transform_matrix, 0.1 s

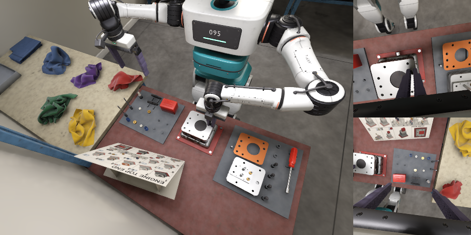R 383 -286 358, 0 0 -100, 0 -100 0, 128. L 393 99 130, 0 0 -100, 0 100 0, 9. Base. Camera 724 209 866, -35 -34 -88, -47 87 -15
right matrix: 1.000 0.000 0.001 0.383 0.000 -1.000 0.001 -0.286 0.001 -0.001 -1.000 0.358; gripper: 0.128
left matrix: -1.000 0.000 -0.001 0.393 0.000 1.000 0.001 0.099 0.001 0.001 -1.000 0.130; gripper: 0.009
base: 0.000 0.000 0.000

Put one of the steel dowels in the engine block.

right matrix: 1.000 0.000 0.001 0.383 0.000 -1.000 0.001 -0.285 0.001 -0.001 -1.000 0.359
left matrix: -1.000 -0.001 0.001 0.393 -0.001 1.000 0.004 0.099 -0.001 0.004 -1.000 0.125; gripper: 0.000
